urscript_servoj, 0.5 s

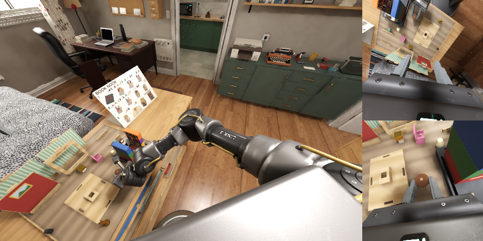R joints 66 -10 -114 89 -25 -53 -66, 438 203 66, 49 51 -71, 72 -69 0, 32. L joints 151 45 -131 118 -79 38 -144, 420 362 462, 0 0 -100, -90 44 0, 59. Torso joints 914. Base. Head -18 48. Camera 125 -23 719, 63 -21 -74, -31 -95 0
servoj([1.1573, -0.1673, -1.9866, 1.5451, -0.4356, -0.9165, -1.1604]) # right
rq_move(182) # right
servoj([2.6417, 0.7920, -2.2869, 2.0633, -1.3722, 0.6671, -2.5194]) # left
rq_move(118) # left
set_torso([0.914])
set_base([0.000, 0.000, 0.0000])
set_head([-0.3188, 0.8385])

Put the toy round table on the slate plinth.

servoj([1.2516, 0.0758, -2.0691, 1.8723, -0.3280, -0.9698, -1.2103]) # right
rq_move(255) # right
servoj([2.6406, 0.7923, -2.2884, 2.0608, -1.3725, 0.6663, -2.5226]) # left
set_base([0.000, 0.000, 0.0001])
